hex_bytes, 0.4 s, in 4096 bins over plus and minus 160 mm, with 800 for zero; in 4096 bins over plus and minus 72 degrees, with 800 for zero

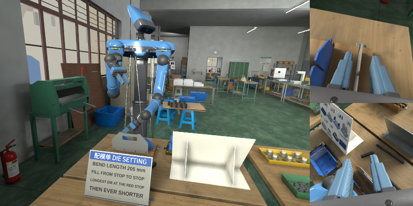R -185 127 1121, 56 64 -53, -69 0 -72, 32. L -216 519 1247, -74 66 13, 17 0 99, 32. Base. Camera 1484, 1 22 97, 100 -4 0

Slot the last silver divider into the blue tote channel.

800800800800800800A9A7E47F5835800800800A9C800800800
